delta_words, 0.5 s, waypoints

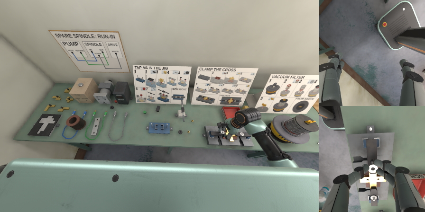R 403 662 224, 3 100 2, 3 -2 100, 13, tips 0 -15 145, 12 13 146, -12 17 147. L -328 777 -1, 0 100 0, 75 0 -67, 126, tips 0 75 145, 12 -74 147, -12 -74 147. Base. Camera 1609, 0 84 54, 100 0 0

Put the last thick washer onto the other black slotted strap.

R left 4 down 2 close 12t500505498i500500500m500490496 L right 0 B500500500
